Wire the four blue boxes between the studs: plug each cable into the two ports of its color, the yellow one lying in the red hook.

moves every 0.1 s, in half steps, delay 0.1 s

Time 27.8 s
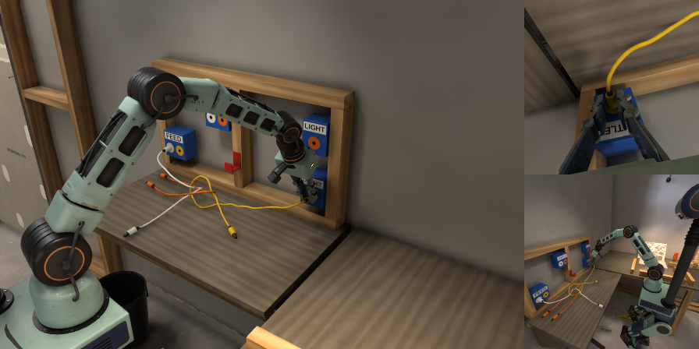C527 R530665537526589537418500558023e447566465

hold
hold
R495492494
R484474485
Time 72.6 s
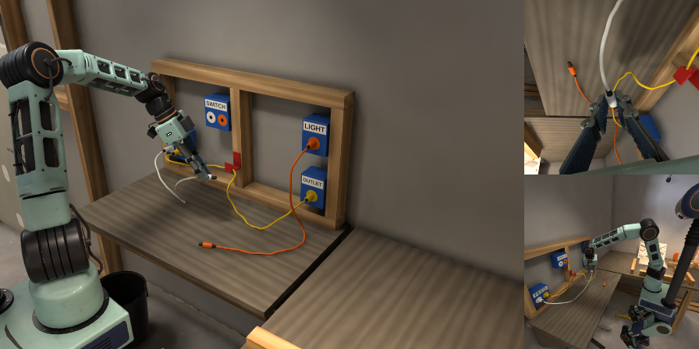C527 R454648543547588494511500599016e384556474

R479464552501462501500
R481464550501462501500
R481464553500462500500
R482464552500462500500
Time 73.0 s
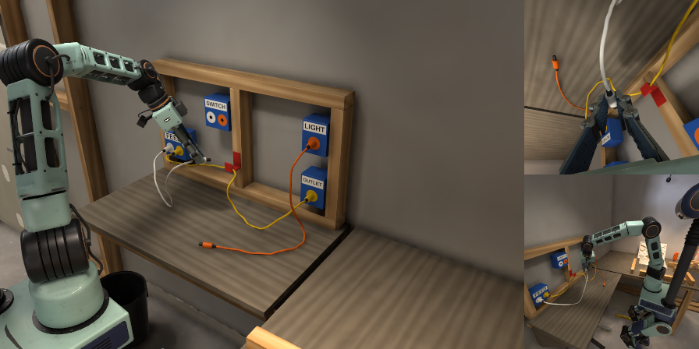C527 R449640554546588508482500598016e386553470

R481464553501462501500
R482464552501462501500
R485464555500462500500
R488466555500462500500
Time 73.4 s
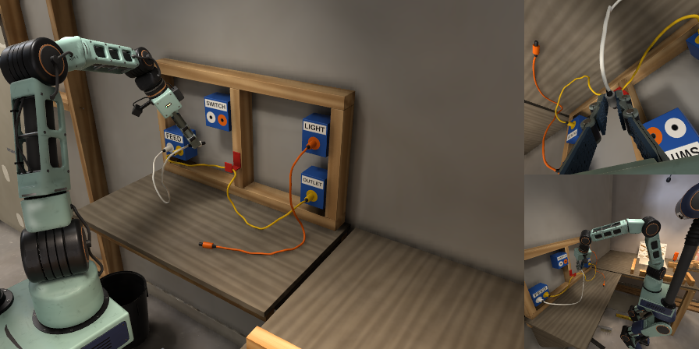C527 R444631567541589523451500587016e390553470

R495470556500462500500
R502474555501462501500
R509480551501466501500
R515486546501472501500
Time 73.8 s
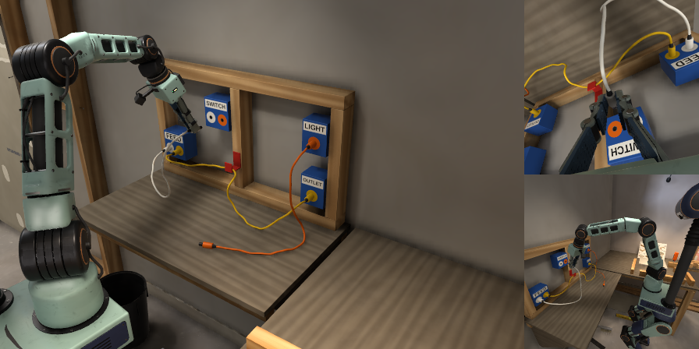C527 R443624580532589533429500570016e395555474

R518494538500480500500
R519498526501486499500
R512500513501492499500
hold
